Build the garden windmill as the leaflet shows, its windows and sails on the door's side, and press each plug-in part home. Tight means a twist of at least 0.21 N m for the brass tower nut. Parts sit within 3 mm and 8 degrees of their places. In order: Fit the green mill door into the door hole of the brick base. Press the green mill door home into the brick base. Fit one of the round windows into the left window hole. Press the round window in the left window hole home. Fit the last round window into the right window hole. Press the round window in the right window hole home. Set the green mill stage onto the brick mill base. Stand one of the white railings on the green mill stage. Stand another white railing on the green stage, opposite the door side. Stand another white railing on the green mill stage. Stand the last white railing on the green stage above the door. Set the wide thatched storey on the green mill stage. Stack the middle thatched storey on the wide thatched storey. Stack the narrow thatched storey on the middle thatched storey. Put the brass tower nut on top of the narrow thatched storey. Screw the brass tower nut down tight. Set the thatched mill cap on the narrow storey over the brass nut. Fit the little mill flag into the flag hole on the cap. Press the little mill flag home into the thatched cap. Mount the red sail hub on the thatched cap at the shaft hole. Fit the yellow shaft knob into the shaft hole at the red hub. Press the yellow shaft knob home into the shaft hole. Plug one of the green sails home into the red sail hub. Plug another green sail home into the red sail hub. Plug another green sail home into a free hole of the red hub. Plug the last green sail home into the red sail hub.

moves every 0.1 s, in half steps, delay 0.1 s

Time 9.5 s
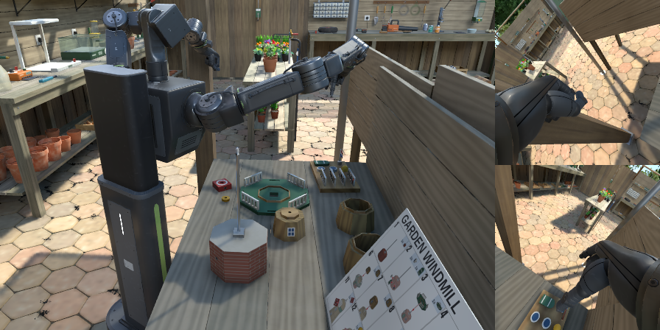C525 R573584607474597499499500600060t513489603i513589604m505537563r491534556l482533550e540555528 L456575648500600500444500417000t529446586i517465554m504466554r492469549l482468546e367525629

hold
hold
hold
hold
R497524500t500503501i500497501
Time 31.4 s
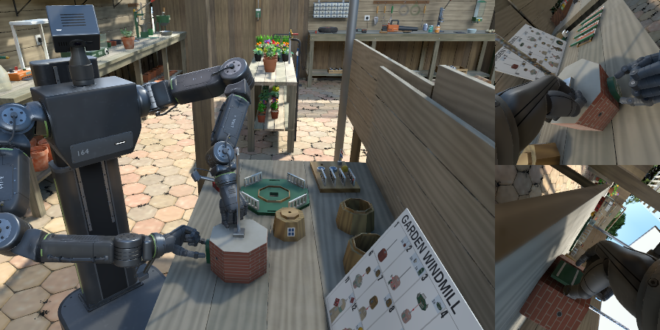C525 R464657454596526492508502600027t513512604i513567605m505536562r491534554l482533549e348632433 L482646465500600497456502590000t528445584i517464554m504466554r492469549l482468546e486559546

Rr500500501
hold
Rt500503500i500497500
Rt500508500i500492500
Rt500512500i500488500
Rt500511500i500488500
Rt500503499i500496499
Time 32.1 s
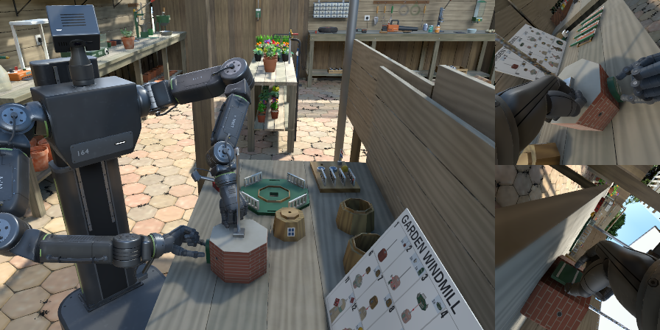C525 R464657454596526492508502600017t513518605i513560606m505536562r492534555l482533550e348632433 L482646465500600497456502590000t529445584i517464554m504466554r492469549l482468546e486559546

Rt501508498i501491498m500500498r500500499l500500499
Rt500503500i500498500m501500500r500500501l500500501 Lt502516513
Rt500502501m500500501
Rt500498500i500501500m500500501r500500501
Rt500507498i501491498m500500499r500500498l501500499
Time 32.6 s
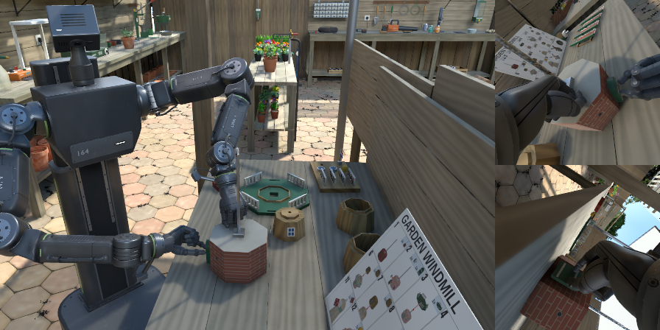C525 R464657454596526492508502600005t513526604i513552605m505536562r492534556l482533550e348632433 L482646465500600497456502590000t529445584i517464554m504466554r492469549l482468546e486559546

Rt500501500i500500501m499500500r500500499l501500500
R504502498t500499501i500502501m500500501
R510502498m500500501r500500501
R513500498
R515500498i499502500
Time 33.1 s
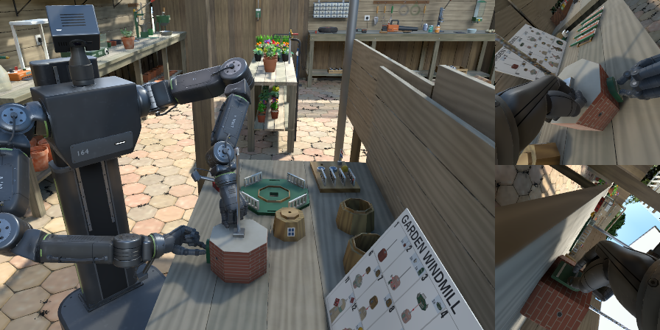C525 R464657454596526492507502600003t513527604i514550605m505536563r492534555l482533550e348632434 L482646465500600497456502590000t528445584i517464554m504466554r492469549l482468546e486559546

R520502496t499499500i499503500
R522502496
Rt499498501i499503501
Rt499499500 Lt503516513
Rt500506498i501494498m500500498r500500499l500500499
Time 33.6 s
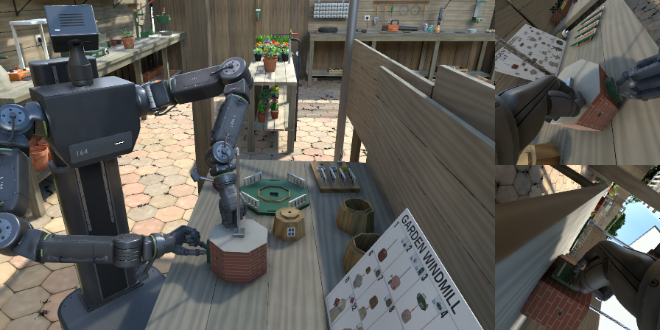C525 R464657453596526492507502600003t513528604i513551605m505536563r492534556l482533550e349632434 L482646465500600498456502590000t527445584i517464554m504466554r492469549l482468546e486560546

Rt501513496i502488496m500500497r500500497l500500498 Lt504517513
Rt501516494i502485494
R517502502502498501500m500500497l501500498 Lt505517513
R516502503t498492503i499509503m500500502r500500502l500500501
R516502503t497490504m500500502r500500502
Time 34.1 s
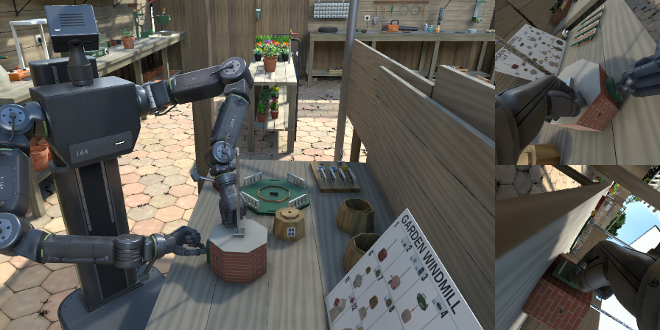C525 R465657453596526492508502600000t515534601i514543602m505537559r492534553l483533548e349632434 L482646465500600498456502590000t528445584i517464554m504466554r492469549l482468546e486559546

Rt497488504
Rt496488504i498509503m500500501r500500501l500500501 Lt505517513
Rt496487504i498509503
R506502500t495486503i498509502 L506504500500500500500
Rt495485503i498510502 Lt506517513
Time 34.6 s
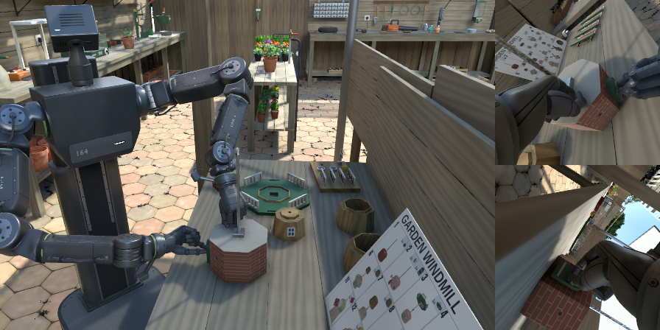C525 R464657453596526493507502600000t514532604i514548604m505536562r492534555l482533550e349632434 L482646465500600498456502590000t528445584i517464554m504466554r492469549l482468546e486560546

Rt495484502i498509502
Rt496484502i499508502 Lt504515511
R508500497t496484502
R504500498t497482501i499510501 L496506505t503514510
R484500500t497480500i499513500 L495488506506502500500t502513509
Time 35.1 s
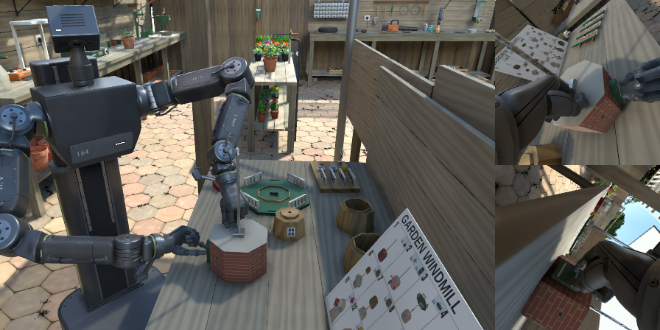C525 R464657453596526493507502600006t512526605i513553606m505537562r492534555l482533550e348632434 L483645464500600496455503589000t531448589i517464554m504466554r492469549l482468546e486559547

R465500504t499486500i499512500 L495468509507502501500
R447498506t502504499i499506499 L494452510508502499500t501511507
R444496507t503510500i501496500 L492448509t499505503
R459498504t502510500i501493500 L493462505t497491494
R479500503 L496482502503500500500t497487491
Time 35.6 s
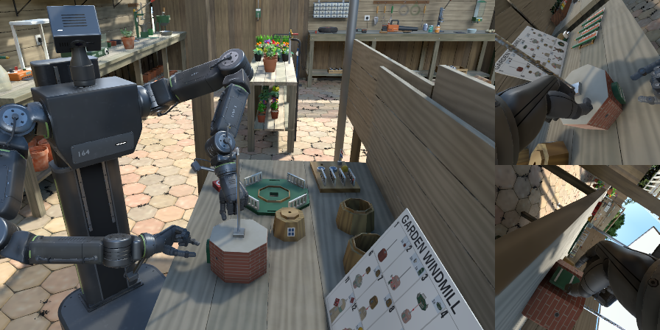C525 R456657454596526493507502600020t512517605i512563606m505537562r492534555l482533550e341632432 L482638466500600500456500590000t532459597i517464554m504466554r492469549l482468546e484552548

R494500500500500500500
R499500502 Lt499494495
Lt499496496
hold
hold
hold
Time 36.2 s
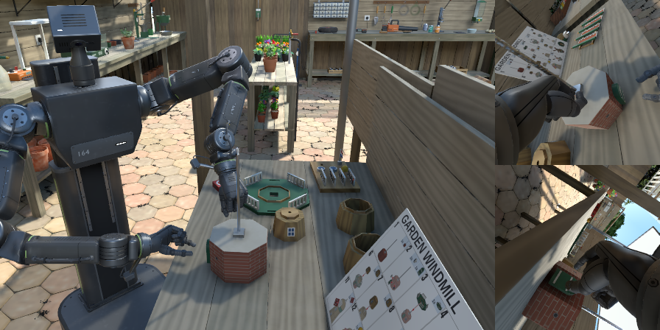C525 R455657454596526493507502600015t512520605i513559606m505537562r492534555l482533550e339632432 L482637466500600501456499590000t529446586i517464554m504466554r492469549l482468546e483550548

R497498503 L499500502
hold
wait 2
L499476502
L497450500e492478515
L497426500e490472526
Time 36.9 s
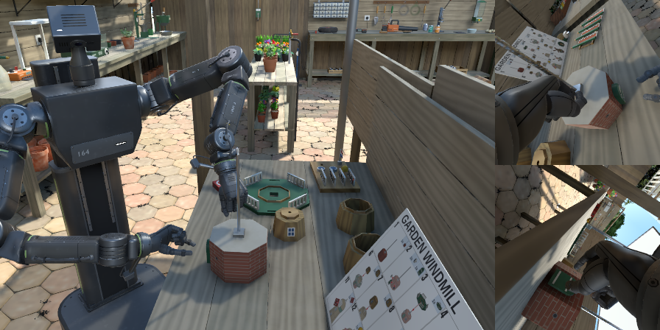C525 R455657454596526493507502600015t512520605i513559606m505537562r492534555l482533550e339632432 L482636466500600501456499590000t529445586i517464554m504466554r492469549l482468546e483550548

L496420502503500500500e489470525
L497436500
L497462500
R497500500 L497496500
L499520502
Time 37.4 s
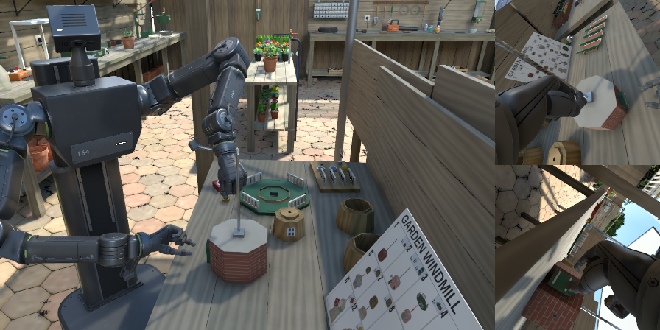C525 R455657454596526493507502600015t512520605i513559606m505537562r492534555l482533550e339632432 L482623466500600502456498590000t529445586i517464554m504466554r492469549l482468546e480544552

L499524502
hold
hold
hold
hold
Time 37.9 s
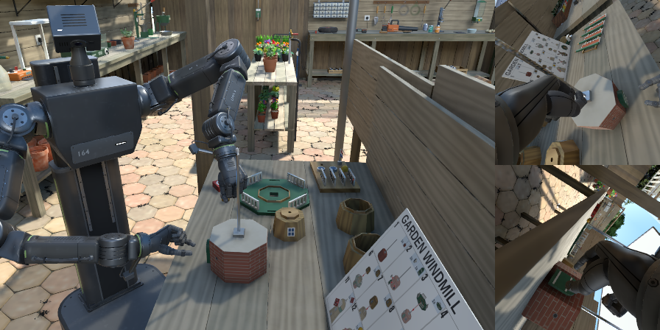C525 R455657454596526493507502600015t512520605i513559606m505537562r492534555l482533550e338632432 L482626466500600503456498590000t529445586i517464554m504466554r492469549l482468546e481545551

Lt500501501i500502503
Lt499510509i500505521m500500501
Lt497532519i500490544m501499504r500499502
Lt488548518i499458548m501498506l500500501
Lt486547509i497443530m501499505r500498505
Lt489537499i497455506m500499504l500499503
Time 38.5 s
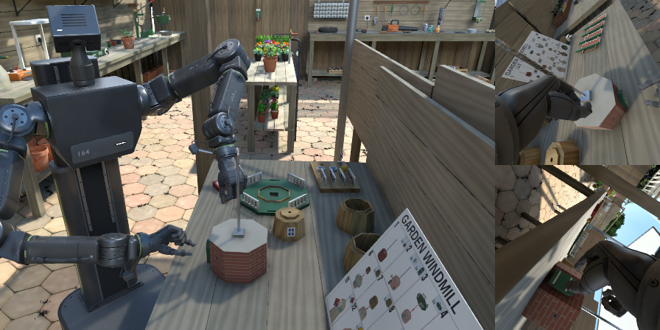C525 R455657454596526493507502600015t512520605i513559606m505537562r492534555l482533550e338632432 L482626466500600503456498590000t526473604i517456598m505465557r492468551l482468546e481545551

Lt493520497i497479497m500499503r500499504l500499503
Lt496511498i498493498
hold
Lm500499501
Rt504502500i500502500m500500501
Rt524513497i500516500m499502514r500499504l500500501
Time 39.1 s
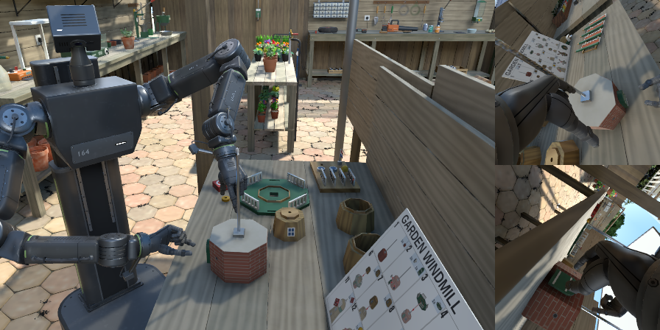C525 R455657454596526493507502600015t512520605i513559606m505537562r492534555l482533550e338632432 L482626466500600503456498590061t513511603i513411604m505464562r492467556l482467550e481545551

Rt540530487i502539493m498522537r499507529l500500512
Rt539544473i506552481m496566537r495543545l493519534
Rt517551463i508541480m499589508r494580527l484554531
Rt495542467i507522485r495580497l483564511
Rt489525479l489549490
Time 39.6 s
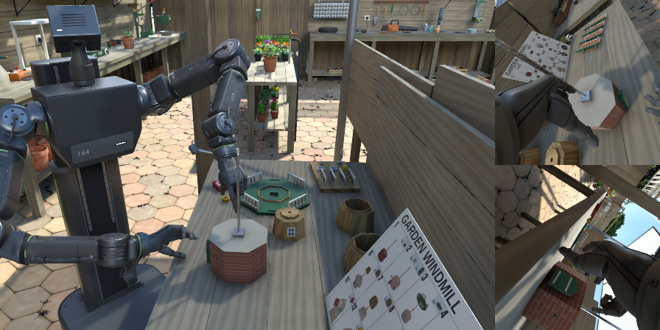C525 R455657454596526493507502600027t558563582i518610592m502596606r488572602l476551585e338632432 L482626466500600503456498590061t513511603i513411604m505463563r492467556l482467550e481545551

Rt493507495i502496503m501506494l497517491
Rt501495506i499467515m500479513r500496503l500504497
Rt499484515i497430502m501432514r502455518l502486509
Rt489477519i496427468m501411481r505419499l510449505
Rt481477515i497454454m501433451r506423463l515435478
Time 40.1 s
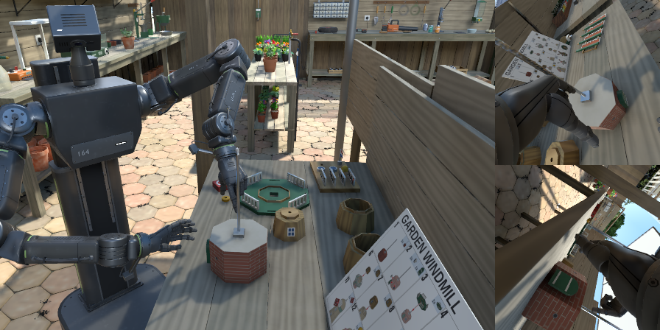C525 R455657454596526493507502600000t550580570i521581600m504600604r486607594l466594579e338632432 L482626466500600503456498590061t513511603i513411604m505463563r492467556l482467550e481545551

Rt483485509r506457451l513453460
Rt490493502m500497477l507484467
Rt497496501i500501496l503500487
Rt499496501m500501498r500501495l501500495
Rl500501496 L507502514500496500500t500493502i500505502
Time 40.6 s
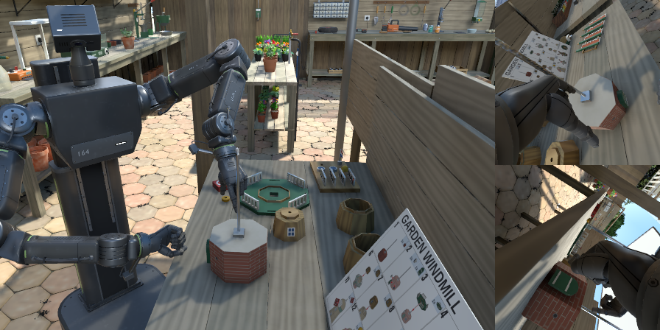C525 R455657454596526493507502600000t530558585i518535554m504533555r492531553l481531549e338632432 L482626466500600503456498590061t513511603i513411604m505463563r492467556l482467550e481545551

Rt499498500m500500499 L522506538500488500500t500487502i500511502
Rr500500499 L543510567500476500500t500487501i500511501
Rt499500500 L560514592500466500500i500512500
L568518607500460500500i500510500
L573520614501458498500t500497499i500510500
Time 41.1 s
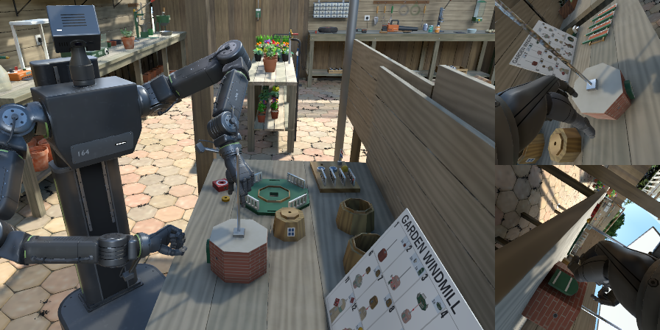C525 R455657454596526493507502600000t529555585i518536553m504534554r492532549l481532546e338632432 L488628474500600502447498584042t513498606i513424605m505463563r492467556l482467550e482547560

L574520616501456498500t500498498i500504500
L574520616501456498500t500493499i500503499
L574520616501456498500t500491500i500511499m500500499r499500499
L576520617500458497500t499500500i500501500r499500500
L576520617501456498500t500498500
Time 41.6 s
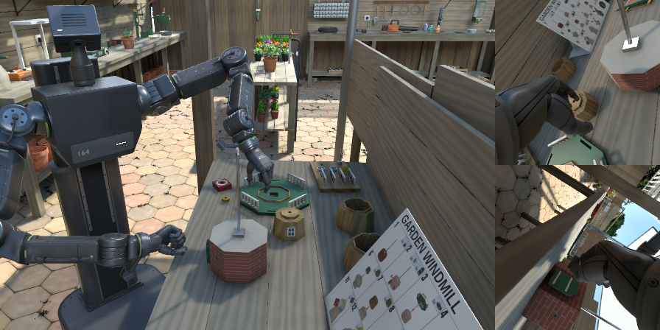C525 R455657454596526493507502600000t529554586i518536553m504534554r492532549l481532546e338632432 L504632498499600502423498564028t513490605i513435605m505463563r492467555l482467550e482556581

L576520617501456498500e475580592
L576518617501456498500m500500501e470596586
L576520617501456498500
L576520617501456498500e460634566
L574522616501458498500e459632547
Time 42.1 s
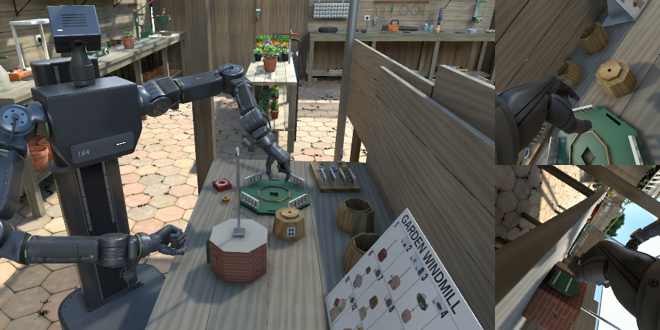C525 R455657454596526493507502600000t529554586i518536553m504534554r492532549l481532546e338632432 L521636522499600501407499538027t513488605i513434605m505463563r491467555l482467550e476574601

L574522618503456497500e460608534
L573520620503456497500e467574522
L573520620503456497500
L576520620503456500500
L577518618501456498500
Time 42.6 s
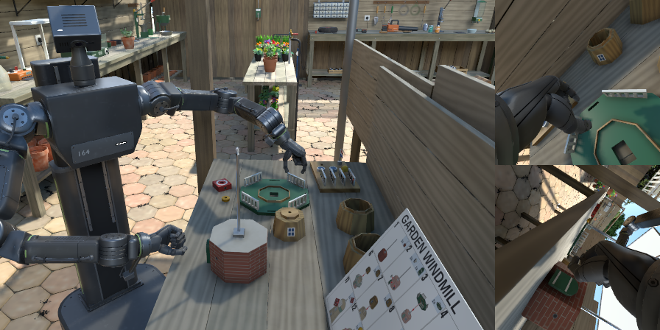C525 R455657454596526493507502600000t529554586i518536553m504534554r492532549l481532546e338632432 L537641546499600501400499508027t513488605i513434605m505463563r491467555l482467550e468596609

L577518618501456498500
L576516620503456497500e508490494
L576518617503456497500e519474487
L574516616503456497500e527458481
L574516616503456497500e532460472
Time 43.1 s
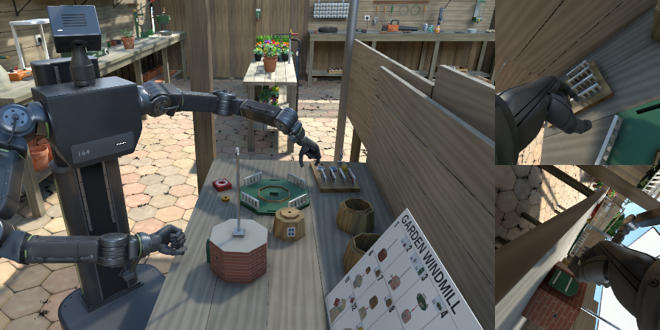C525 R455657454596526493507502600000t529554586i518536553m504534554r492532549l481532546e338632432 L553646570499600501403499477027t513488605i513434605m505463563r491467555l482467550e468597609

L570510612501460496500
L562506599501464496500
L546504575503474497500
L525502541501484498500
hold
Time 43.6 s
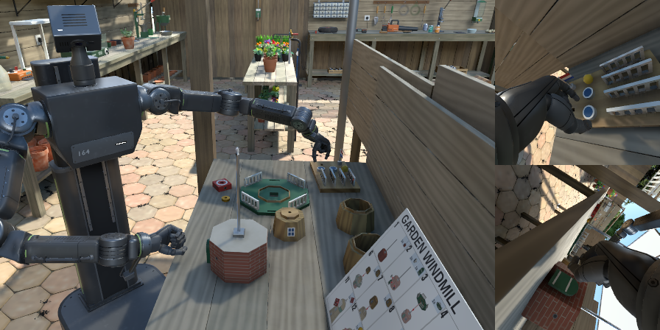C525 R455657454596526493507502600000t529554586i518536553m504534554r492532549l481532546e338632432 L567649591499600500413500451027t513488605i513434605m505463563r491467555l482467550e474596602

L500496506
hold
hold
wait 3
L496494502
hold
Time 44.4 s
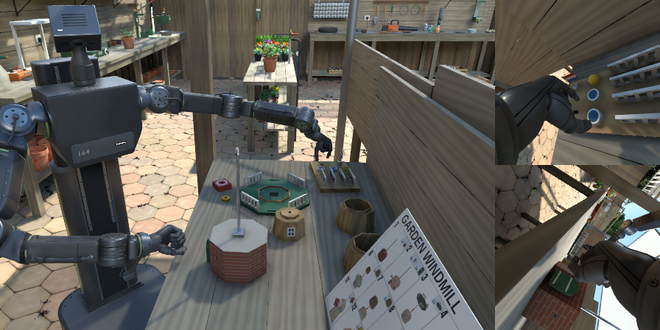C525 R455657454596526493507502600000t529554586i518536553m504534554r492532549l481532546e338632432 L568649593500600501414500449027t513488605i513434605m505463563r491467555l482467550e475598600

hold
hold
L496516499
L494534500
L494548500
L496550499
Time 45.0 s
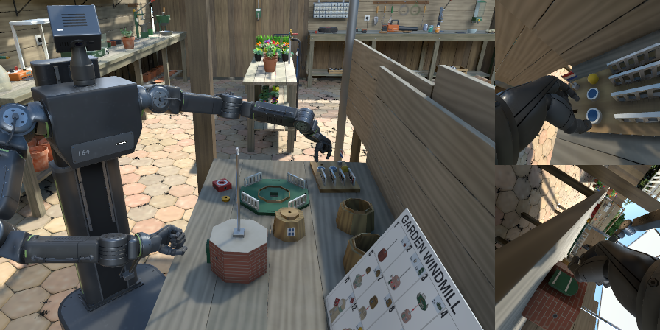C525 R455657454596526493507502600000t529554586i518536553m504534554r492532549l481532546e338632432 L568651593500600501414500449027t513488605i513434605m505463563r491467555l482467550e475599600

L496546499
L496540499
L496526502
hold
L497502500
